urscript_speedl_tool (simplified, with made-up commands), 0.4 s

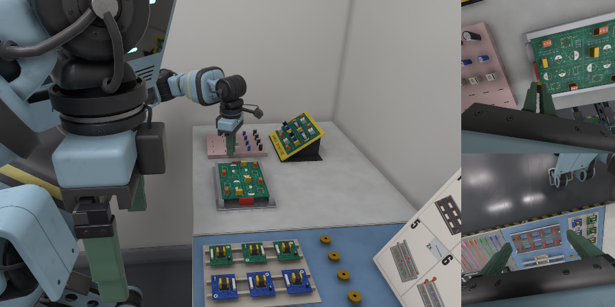R -99 223 250, 0 100 0, -10 0 100, 110. L 4 499 969, 1 100 0, -34 0 -94, 7. Base. Camera 570, 0 47 88, 100 -1 0

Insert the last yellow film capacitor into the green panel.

right: speedl(in_tool([0.000, 0.000, 0.000, 0.00, 0.00, 0.00]), a=5)
right: rq_move(0)
left: speedl(in_tool([0.077, 0.161, 0.027, 0.00, 0.01, -0.89]), a=5)
left: rq_move(255)
set_base([0.000, 0.000, 0.000])
